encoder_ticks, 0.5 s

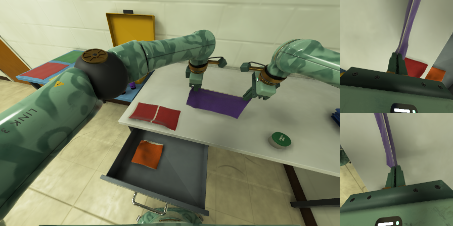R joints 102 62 -87 104 109 -97 -3, 553 -335 973, 30 0 -95, 92 -26 29, 2. L joints 108 -15 -99 42 120 -86 -23, 616 -125 976, 26 -15 -95, -92 25 -29, 3. Torso joints 268. Base. Head 0 49. Camera 174 0 1300, 66 0 -75, 0 -100 0
3207,2756,1058,3231,3291,943,2011,2,3276,1872,917,2521,3414,1075,1785,3,268,0,0,2048,2048,2602

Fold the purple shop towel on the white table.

3150,2773,1049,3275,3196,1010,2018,2,3253,1910,868,2624,3348,1163,1827,1,269,0,0,2048,2047,2601
